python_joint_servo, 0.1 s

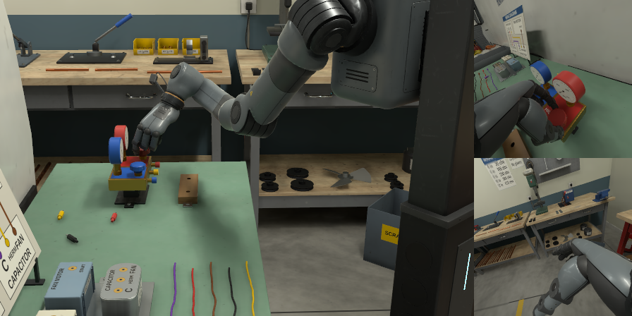R joints -64 31 44 144 -120 39 -111, 337 -377 288, 62 45 -64, 49 -86 -12, 96, tips 17 -13 122, 29 106 123, 6 107 125, -18 107 121. L joints 34 5 -14 61 -22 -103 139, 636 285 113, 33 11 -94, 45 -89 6, 20, tips 16 -20 123, 25 -68 125, 6 -44 69, -13 -40 61. Torso joints 781. Base. Camera -709 1114 671, 71 -61 -35, -65 -76 0
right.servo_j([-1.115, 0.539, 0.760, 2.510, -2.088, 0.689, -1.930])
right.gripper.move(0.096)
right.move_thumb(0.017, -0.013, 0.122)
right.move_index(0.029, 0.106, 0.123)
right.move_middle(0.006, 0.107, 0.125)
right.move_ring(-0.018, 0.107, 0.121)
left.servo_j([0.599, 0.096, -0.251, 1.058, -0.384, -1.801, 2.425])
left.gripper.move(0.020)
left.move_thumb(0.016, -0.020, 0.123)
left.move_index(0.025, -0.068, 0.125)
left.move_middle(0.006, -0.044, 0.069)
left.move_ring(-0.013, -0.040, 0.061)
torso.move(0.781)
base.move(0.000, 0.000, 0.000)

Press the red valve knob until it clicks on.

right.servo_j([-1.115, 0.539, 0.759, 2.509, -2.089, 0.688, -1.930])
left.servo_j([0.595, 0.095, -0.252, 1.063, -0.386, -1.799, 2.424])
left.move_thumb(0.016, -0.019, 0.123)
left.move_index(0.025, -0.069, 0.125)
left.move_middle(0.006, -0.044, 0.071)
left.move_ring(-0.013, -0.040, 0.063)
base.move(0.000, 0.000, 0.001)
